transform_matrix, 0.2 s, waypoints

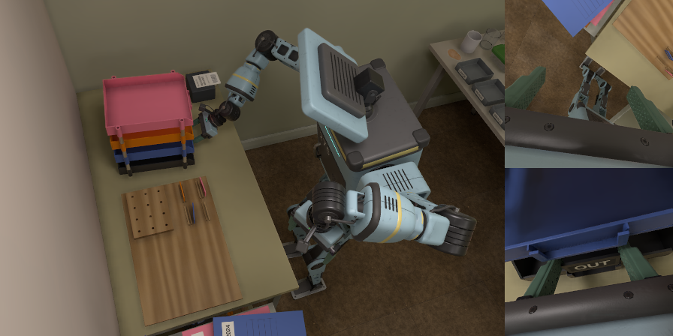R 510 -414 56, 80 -5 -60, -7 -100 0, 73. L 358 371 569, 1 -1 -100, 45 -89 1, 110. Base. Camera 712 762 1611, -22 -51 -83, -96 28 8
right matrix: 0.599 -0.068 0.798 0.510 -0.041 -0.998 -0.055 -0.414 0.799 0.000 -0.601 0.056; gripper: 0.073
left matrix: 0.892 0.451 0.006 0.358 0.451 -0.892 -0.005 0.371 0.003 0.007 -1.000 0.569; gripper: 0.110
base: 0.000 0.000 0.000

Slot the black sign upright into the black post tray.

right matrix: 0.599 -0.068 0.798 0.510 -0.041 -0.998 -0.055 -0.414 0.799 0.000 -0.601 0.049; gripper: 0.063
